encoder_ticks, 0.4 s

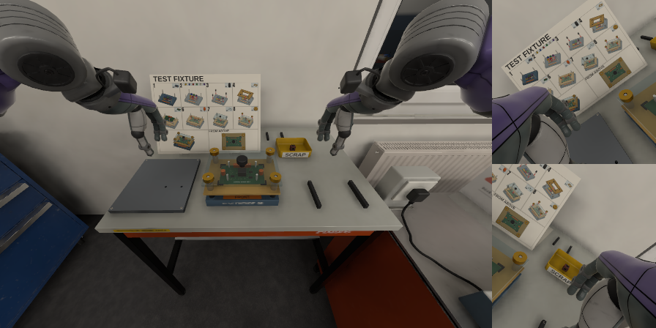R joints 150 59 -102 117 76 -74 61, 534 -200 193, 0 0 -100, 100 1 0, 45, tips 15 17 125, 24 76 126, 7 77 126, -10 40 66. L joints 149 62 -100 118 75 -74 58, 531 218 194, 0 -1 -100, -100 1 0, 45, tips 15 -17 125, 24 -77 125, 6 -77 125, -10 -40 66. Torso joints 319. Base. Head 0 40. Camera 200 0 408, 76 0 -65, 0 -100 0
3758,2715,885,3384,2908,1208,2740,45,15,17,125,24,76,126,7,77,126,-10,40,66,3739,2755,913,3387,2907,1203,2704,45,15,-17,125,24,-77,125,6,-77,125,-10,-40,66,319,0,0,2048,2048,2507

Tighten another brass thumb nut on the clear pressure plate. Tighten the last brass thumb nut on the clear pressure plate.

3759,2713,885,3385,2906,1206,2743,45,15,17,125,24,76,126,7,77,126,-10,40,65,3740,2755,913,3389,2906,1193,2715,45,15,-17,124,24,-76,125,6,-77,125,-10,-41,65,319,0,0,2048,2048,2507
